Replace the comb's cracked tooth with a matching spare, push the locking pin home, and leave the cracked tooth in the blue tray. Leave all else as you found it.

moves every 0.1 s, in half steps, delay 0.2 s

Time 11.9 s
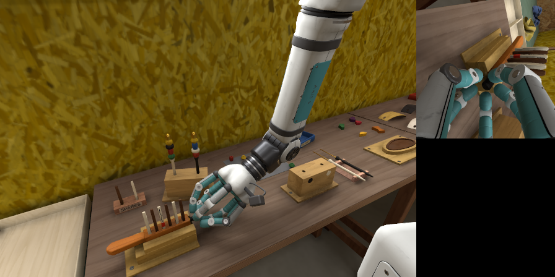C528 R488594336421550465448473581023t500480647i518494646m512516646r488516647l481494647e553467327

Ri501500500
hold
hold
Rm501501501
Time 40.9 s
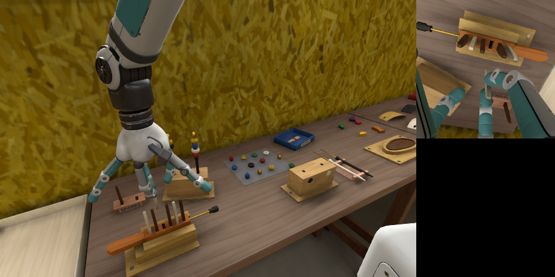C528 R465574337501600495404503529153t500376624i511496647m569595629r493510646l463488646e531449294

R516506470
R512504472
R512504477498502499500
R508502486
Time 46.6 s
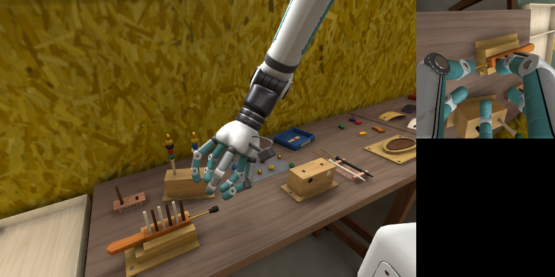C528 R498577341445577467427475564056t500464646i533489647m522531647r480528646l466489646e558444310

R535532512483516525500
R531528511485514521500
R522520506488510516500
R515510502492506509500
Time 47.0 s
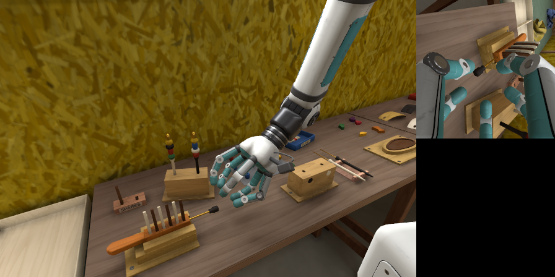C528 R505583343429561465440473575056t500464646i534489646m521529647r479529646l466489646e564455324

R507504500497502505500
R504500498
hold
hold
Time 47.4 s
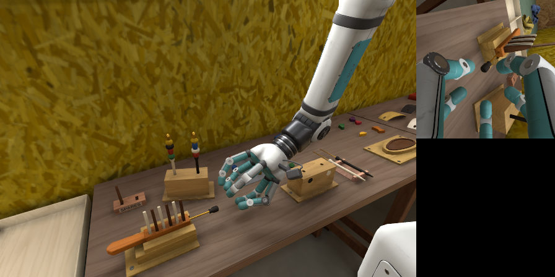C528 R508587345421550466448473581056t500464646i534489646m521529647r479529646l466489646e568461329

R494504494t500501500i499500500m499498500r500499500l501500500
R486510492t500505500i495501500m497496500r502496500l504501500
R476518486t500508500i492502500m495493500r504493500l508502500
R468522483t500511500i490503500m494491500r506491500l510503500
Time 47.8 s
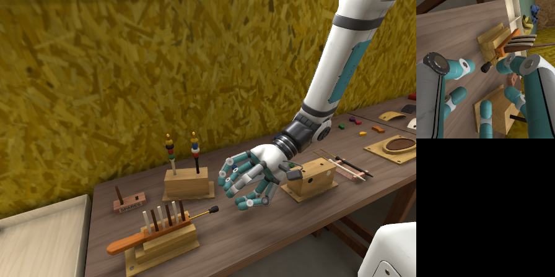C528 R508587345420550466448473581056t500464646i534489646m521529647r479529646l466489646e567462329

R470520484t500511500i489504500m493491500r507491500l511504500
R476514486500500500500t500504499i495502498m496495498r503496498l505502498
R481508489t500514493i481507490m488483489r512484490l519506490
R486506492t500502500i499501500m499498500r501499500l501500500
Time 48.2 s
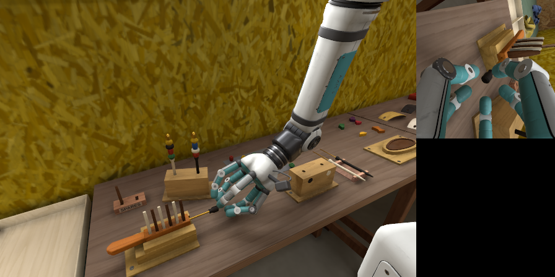C528 R502592342421550465448473581036t500475647i525492647m515521647r484521647l475492647e562465330

R493504496t500501501i500500502r500500502l500500502
Rt500495503i506498504m504505504r496505504l494498504
R502498497t500511494i485505491m491488491r509488492l515505492
Rt500500501i500500501m501501501r499501501l499500501
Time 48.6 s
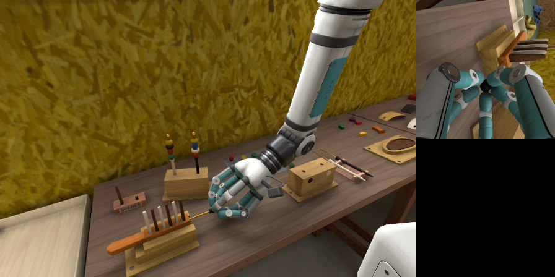C528 R498594340421550465448473581017t500482644i515495643m509512643r490513643l484495643e560466330

Rt500503499i496501498m497496498r503497498l504501498
Rt500506497i490503494m493491494r506491494l511503494
Rt500521486i472509479m482476478r517476479l528509479
Rt500526481i467510471m479472470r520472471l533511471
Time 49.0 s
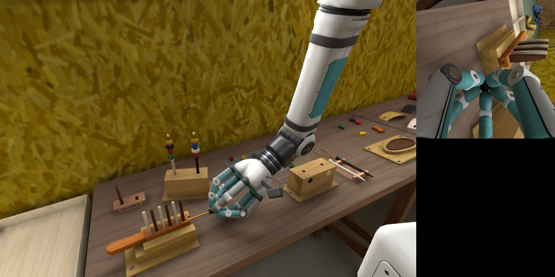C528 R498594340421550465448473581014t500484644i514496643m508511643r491512643l485495643e559466330

Rt500523483r519475474
Rr518476475l530510473
Ri472510473m483476473r518477474
Ri473510475m485477475l531511471
